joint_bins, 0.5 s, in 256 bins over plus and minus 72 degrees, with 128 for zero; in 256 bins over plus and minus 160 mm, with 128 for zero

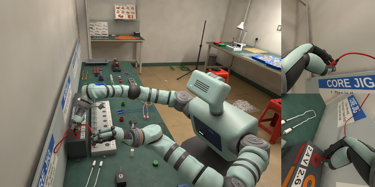R joints 104 63 -56 59 117 -74 -22, 774 -276 150, 30 -13 -94, 58 81 7, 4, tips 13 29 104, 20 45 106, 5 47 105. L joints 112 50 -63 94 18 -81 135, 758 60 345, 92 -27 -29, -38 -39 -84, 7, tips 12 -29 105, 20 -48 105, 5 -48 106. Torso joints 70. Base. Camera 863 527 747, -43 -78 -45, -89 46 5

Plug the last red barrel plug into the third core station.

128 128 128 128 128 128 128 0 128 128 128 128 128 128 128 128 128 128 128 128 128 128 128 128 0 128 128 128 128 128 128 128 128 128 128 128 128 128
